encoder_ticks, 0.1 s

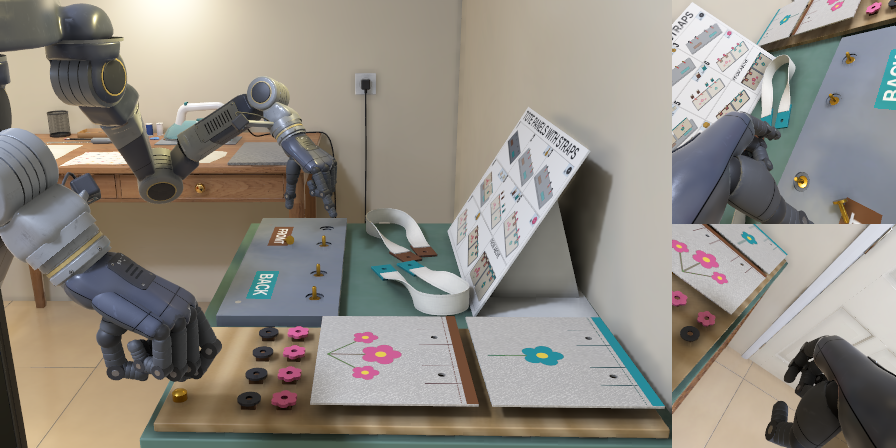R joints 79 34 -31 112 46 -106 -21, 372 -437 127, 0 0 -100, 100 0 0, 12, tips 17 27 106, 18 66 108, 6 43 74, -10 40 66, -22 39 60. L joints 71 43 -59 105 64 -87 -28, 458 269 95, 4 -3 -100, -77 64 -5, 71, tips 15 12 123, 15 -104 124, 7 -44 74, -10 -40 66, -22 -39 59. Torso joints 531. Base. Camera 567 -1020 473, -5 95 -30, 100 4 -1
2948,2439,1697,3327,2573,840,1808,12,17,27,106,18,66,108,6,43,74,-10,40,66,-22,39,60,2855,2538,1375,3245,2780,1055,1731,71,15,12,123,15,-104,124,7,-44,74,-10,-40,66,-22,-39,59,531,0,0,2048

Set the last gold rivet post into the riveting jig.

2949,2439,1697,3327,2573,840,1808,12,17,27,106,18,66,108,6,44,74,-10,40,65,-21,39,60,2876,2514,1374,3271,2752,1058,1771,56,15,-3,124,15,-95,125,7,-44,74,-10,-40,66,-21,-39,59,531,0,0,2048
